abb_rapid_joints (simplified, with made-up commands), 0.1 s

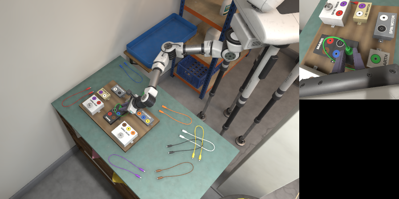R joints 27 78 -95 89 -148 88 95, 900 101 69, 63 -34 -70, -49 -87 -1, 21. Torso joints 683. Base. Camera 925 898 1385, -13 -53 -84, -98 20 2
MoveAbsJ [26.9,77.5,-94.6,89.3,-148.1,88.3,95.3], v10, fine, tool0;
g_MoveTo 20.7;
Set_torso [682.8];
Set_base [0.0,0.0,0.0];

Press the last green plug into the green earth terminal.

MoveAbsJ [27.4,79.3,-90.5,91.4,-142.2,91.4,93.0], v200, fine, tool0;
